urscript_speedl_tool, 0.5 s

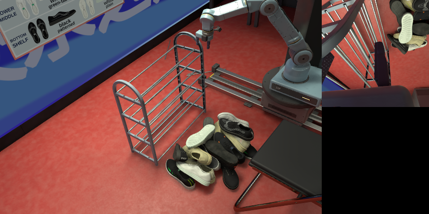R 187 988 1608, -2 100 1, 74 2 -67, 70. Base. Camera 1593, -7 67 74, 99 10 0

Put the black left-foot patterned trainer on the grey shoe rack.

speedl(in_tool([0.000, 0.000, 0.000, 0.00, 0.00, 0.00]), a=5)
rq_move(0)
set_base([0.000, -0.036, 0.001])
